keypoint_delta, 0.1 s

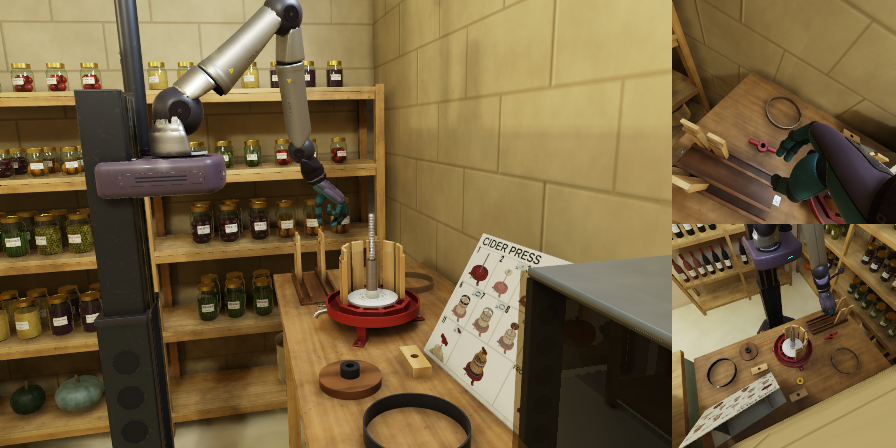R -35 281 1418, -21 97 15, 97 19 18, 25, tips 15 27 125, 24 67 126, 6 67 125, -10 40 66, -21 39 59. Base. Camera 515, -1 20 98, 100 3 0

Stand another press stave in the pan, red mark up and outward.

R476506578527511484519502483t500500500i500500500m500500500l499500499
